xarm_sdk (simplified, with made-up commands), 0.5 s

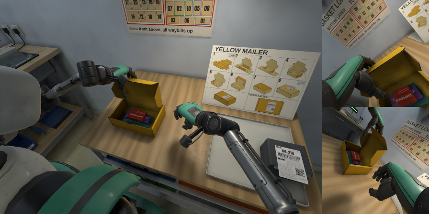R 450 -239 911, 22 26 -94, 61 72 34, 30, tips 15 24 124, 21 69 125, 4 69 125, -13 70 122, -28 72 110. L 515 15 992, 25 1 -97, -97 0 -25, 89, tips 15 5 125, 21 -99 126, 4 -98 125, -12 -99 121, -28 -99 105. Base. Camera 102 -327 1392, 61 30 -73, 35 -93 -9
right.set_servo_cartesian([450.3, -238.8, 910.7, 160.0, -0.3, 139.8])
right.set_gripper_position(264)
right.move_thumb(15.1, 24.2, 124.4)
right.move_index(21.0, 69.0, 125.1)
right.move_middle(3.8, 69.1, 125.1)
right.move_ring(-12.7, 69.7, 121.6)
right.move_little(-27.6, 72.4, 109.5)
left.set_servo_cartesian([514.9, 14.8, 992.1, -165.8, 0.5, -89.7])
left.set_gripper_position(785)
left.move_thumb(15.4, 5.1, 124.7)
left.move_index(20.8, -98.8, 125.6)
left.move_middle(3.9, -98.3, 125.3)
left.move_ring(-12.5, -99.1, 121.3)
left.move_little(-28.0, -99.1, 105.2)
base.move(0.0, 0.0, 0.0)

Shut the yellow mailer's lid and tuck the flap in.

right.set_servo_cartesian([450.5, -239.0, 910.5, 160.0, -0.3, 139.8])
right.set_gripper_position(269)
right.move_thumb(15.2, 23.9, 124.5)
right.move_index(20.9, 69.1, 125.5)
right.move_middle(3.8, 68.6, 124.8)
right.move_little(-27.5, 72.6, 109.5)
left.set_servo_cartesian([468.4, 14.0, 981.8, -175.9, 0.7, -90.0])
left.set_gripper_position(778)
left.move_thumb(15.5, 5.0, 124.8)
left.move_index(20.8, -98.6, 125.7)
left.move_middle(3.9, -97.4, 125.2)
left.move_ring(-12.5, -98.4, 121.3)
left.move_little(-27.9, -98.8, 105.2)
base.move(-0.1, 0.0, 0.0)
